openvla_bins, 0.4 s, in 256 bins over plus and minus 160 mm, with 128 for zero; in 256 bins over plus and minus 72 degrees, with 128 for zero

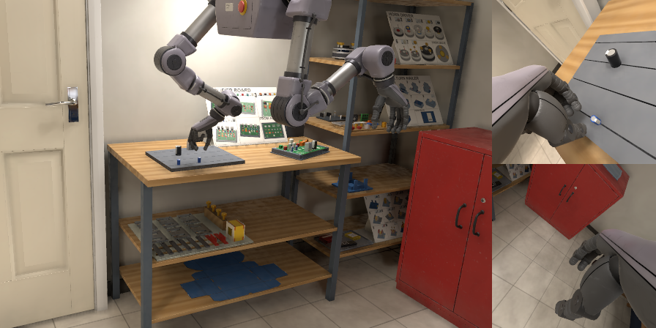R 436 -119 1544, -21 97 12, 83 11 54, 60, tips 15 9 125, 24 84 126, 5 84 125, -14 85 122, -36 84 110. L -183 -68 1968, -5 96 27, 100 4 4, 20, tips 15 -29 124, 22 -64 125, 5 -65 125, -11 -40 66, -27 -38 59. Base. Camera 564, 6 -96 -27

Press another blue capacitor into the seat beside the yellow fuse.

128 128 128 128 128 128 160 128 128 128 128 128 128 128 128 128 128 128 128 128 128 128 127 132 128 129 127 128 54 128 128 128 128 128 128 128 128 128 128 128 128 128 128 128 128 128 128
